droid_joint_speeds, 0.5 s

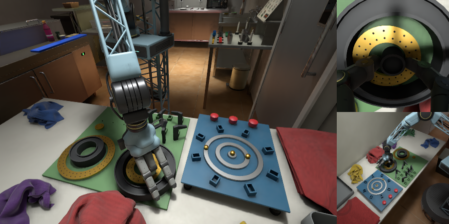R joints -33 56 11 88 -14 36 -12, 625 494 45, 1 2 -100, 45 89 2, 38, tips 0 -32 176, 30 122 159, 0 29 178, -30 125 157. Torso joints 574. Camera 889 744 533, -70 -39 -60, -47 88 -3

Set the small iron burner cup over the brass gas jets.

[-0.01, -0.05, 0.01, 0.01, 0.01, 0.04, 0.01, 0.87, 0.000, 0.051, -0.019, 0.000, -0.030, 0.022, 0.000, -0.074, -0.033, 0.000, -0.024, 0.019, 0.000]
